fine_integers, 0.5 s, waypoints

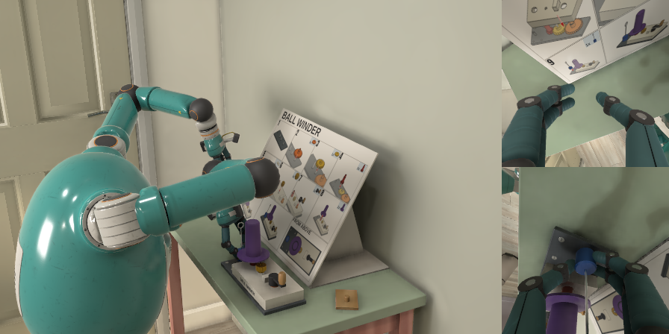R 359 27 938, 21 -27 -94, 79 61 0, 21, tips 0 -21 145, 12 17 146, -12 17 146. L 393 299 1067, 31 5 -95, -38 -91 -17, 31, tips 0 25 146, 12 -23 147, -12 -23 147. Base. Camera -35 -1433 1722, 27 90 -33, 96 -29 -3
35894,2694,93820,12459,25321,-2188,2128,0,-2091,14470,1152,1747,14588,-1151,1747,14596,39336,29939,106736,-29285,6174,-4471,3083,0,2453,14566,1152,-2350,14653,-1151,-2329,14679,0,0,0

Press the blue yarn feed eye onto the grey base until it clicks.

35916,2703,92635,12451,25322,-2179,623,0,918,12950,1152,-584,13557,-1151,-580,13558,39329,29933,106744,-29284,6175,-4474,3044,0,2400,14586,1152,-2399,14650,-1151,-2381,14640,-14,11,2
